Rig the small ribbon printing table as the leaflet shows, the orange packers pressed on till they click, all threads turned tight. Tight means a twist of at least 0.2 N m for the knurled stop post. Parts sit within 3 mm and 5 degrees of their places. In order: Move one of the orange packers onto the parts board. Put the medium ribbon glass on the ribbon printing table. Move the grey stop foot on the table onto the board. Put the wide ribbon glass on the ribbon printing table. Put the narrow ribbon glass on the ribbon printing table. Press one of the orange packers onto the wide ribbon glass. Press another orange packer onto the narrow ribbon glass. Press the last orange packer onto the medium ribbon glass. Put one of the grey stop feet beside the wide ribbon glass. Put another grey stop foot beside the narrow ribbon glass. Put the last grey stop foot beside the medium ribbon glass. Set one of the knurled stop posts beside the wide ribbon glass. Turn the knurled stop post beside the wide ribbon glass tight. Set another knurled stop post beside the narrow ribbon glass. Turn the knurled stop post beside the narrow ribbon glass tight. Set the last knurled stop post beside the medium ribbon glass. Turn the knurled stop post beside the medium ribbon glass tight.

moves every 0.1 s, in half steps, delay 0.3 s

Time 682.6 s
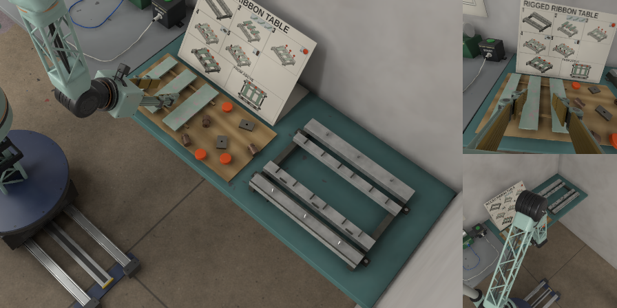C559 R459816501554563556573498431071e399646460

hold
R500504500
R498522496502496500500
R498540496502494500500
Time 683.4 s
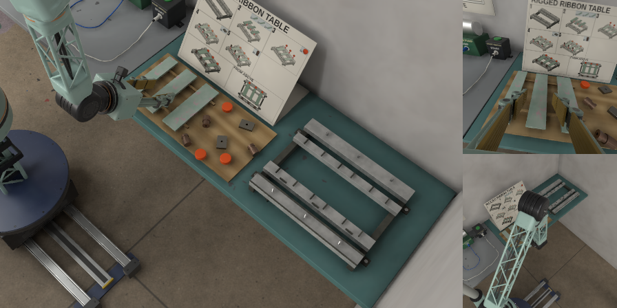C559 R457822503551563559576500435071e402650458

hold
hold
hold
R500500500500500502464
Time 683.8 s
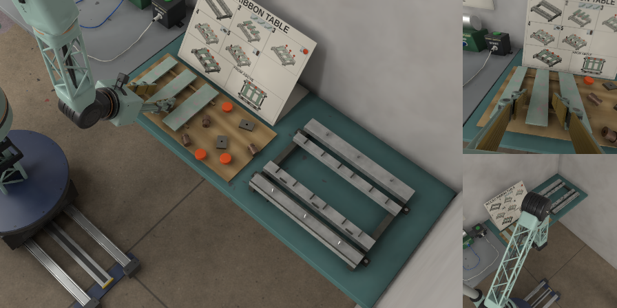C559 R457827503551562559576500435071e407657456

hold
hold
hold
hold
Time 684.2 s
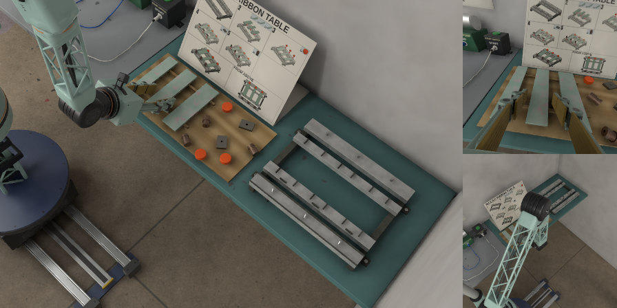C559 R457827503550563559576501435070e407656456

hold
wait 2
R499472492
R494448477
R486450440498504500500
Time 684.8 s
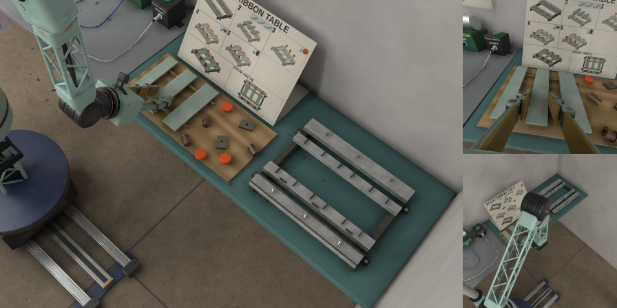C559 R457827503550563559576501435048e407656456

R483472404500510498500
R477488383502512498500
R476494375502514498500
R476500375500516500500
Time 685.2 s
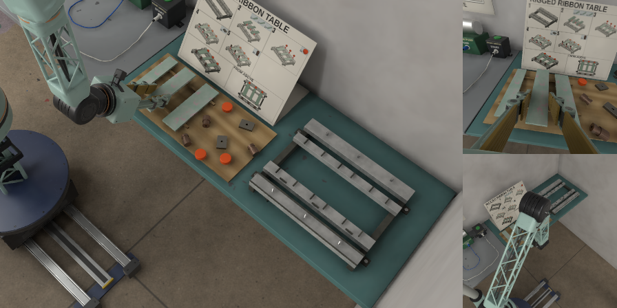C559 R456819497551564557575500434048e399648455

R476502373500516502500
R476500375498516500500
R478500379498514500500
R481500402498510500500
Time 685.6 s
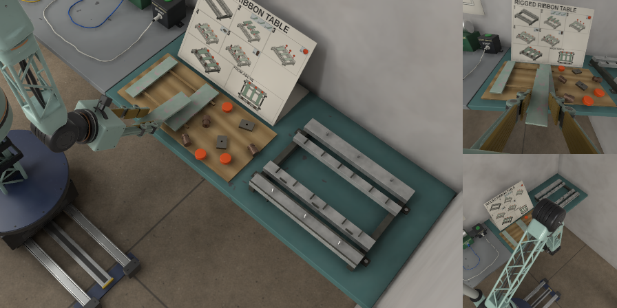C559 R451818471557563553568501427048e388648437

R487500428
R494500463498504502500
hold
hold
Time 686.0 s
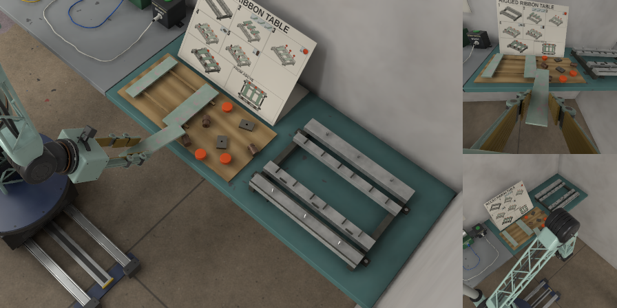C559 R446818446561562548561501421048e377649423

hold
hold
B506500500
B515500500
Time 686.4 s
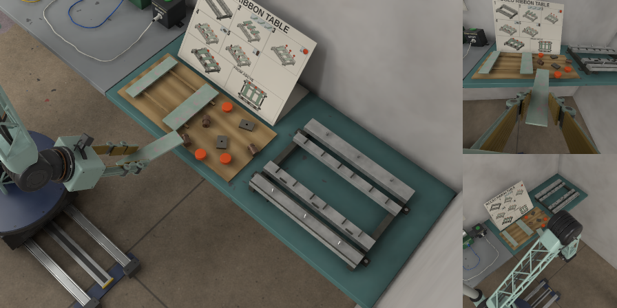C559 R445818441561564547560501420048e375649421

R502502498 B527500500
B537500500
B547500500
B554500500
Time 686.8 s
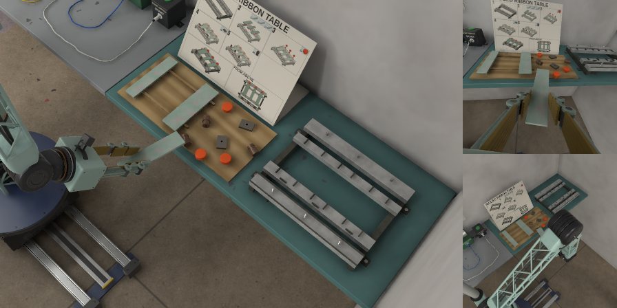C559 R447818440562564546559500420048e376649420

B559501500
B562501500
B563500500
B562500499
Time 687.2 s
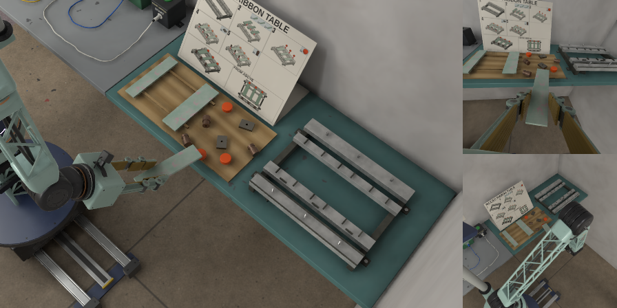C559 R461818427562564546560500420048e391649407

B560500499
R500500500500500498500 B556500500
R498498500 B549500500
B540500500
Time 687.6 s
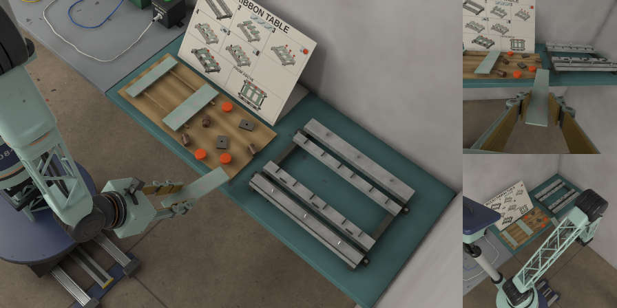C559 R481818409561564547560501420048e411649389

B531500500
B520500500
B509500500
hold
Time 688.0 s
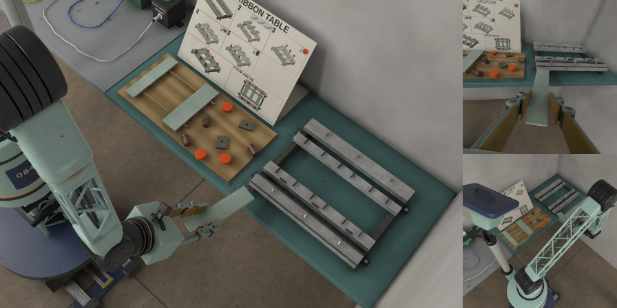C559 R497818394561563547560501420048e427649374

hold
hold
hold
R498520500500500500500
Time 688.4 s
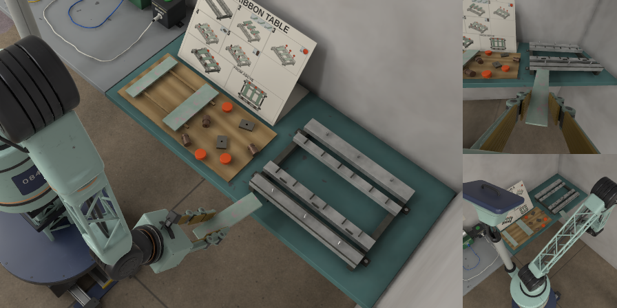C559 R501818391562563547560500420048e431649371

R496542500498500502500
R496552500498498502500
R496544500498498504500
R498526498
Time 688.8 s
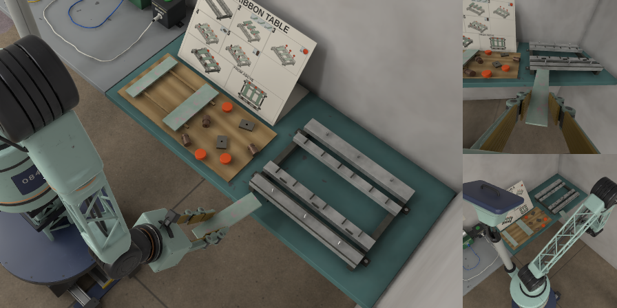C559 R500819391562564546560500420048e431650370

hold
hold
hold
hold
